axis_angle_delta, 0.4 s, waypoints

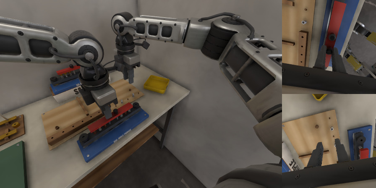R 524 -128 108, 0 0 -100, -94 -33 0, 30. L 378 -8 94, 0 0 -100, -94 -33 0, 15. Base. Camera 119 -30 386, 69 -27 -67, -36 -93 0

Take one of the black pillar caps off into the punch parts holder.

right position: 0.0 0.0 0.0; rotation: 0.20 -0.98 0.05 0.2
left position: 1.2 2.3 1.9; rotation: -0.37 -0.89 -0.26 0.1; gripper: 0.0
base: 0.0 0.0 0.0
